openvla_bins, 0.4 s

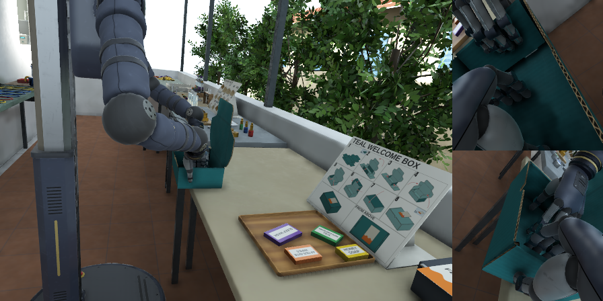R -122 89 1033, -5 88 48, -10 -48 87, 31, tips 16 34 123, 21 78 126, 4 81 128, -13 80 125, -27 88 109. L -132 71 1185, -10 96 28, -30 -30 91, 69, tips 15 -4 124, 20 -87 126, 4 -90 125, -12 -91 122, -27 -93 108. Base. Camera 1234, 11 -95 -28

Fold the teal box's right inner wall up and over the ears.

128 130 129 111 129 124 66 123 130 127 128 128 127 128 127 128 128 128 128 128 128 128 128 128 128 128 128 128 190 128 128 128 128 128 128 128 128 128 128 128 128 128 128 128 128 128 128
